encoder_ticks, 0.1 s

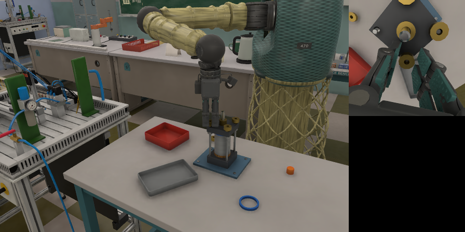R joints 97 61 79 104 -87 -85 126, 730 -366 182, 0 0 -100, 99 10 0, 30. Torso joints 676. Base. Camera 1600 -281 607, -88 -21 -43, -21 98 -5
3157,2743,2950,3227,1055,1078,3484,30,676,0,0,2048

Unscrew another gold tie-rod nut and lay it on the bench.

3157,2742,2949,3226,1054,1080,3483,10,676,0,0,2048
